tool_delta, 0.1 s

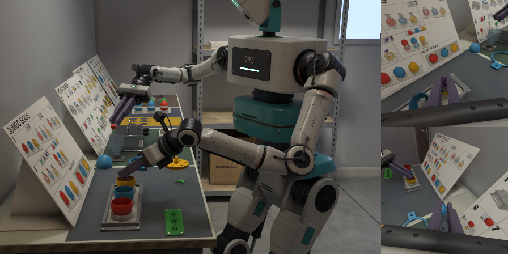R -265 371 1567, -40 58 -71, -87 0 49, 15. L -189 454 1252, -73 57 36, 44 0 90, 13. Base. Camera 1325, 0 24 97, 100 -1 0

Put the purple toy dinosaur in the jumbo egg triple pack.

R500500500 L495501503501500500515 B500500500
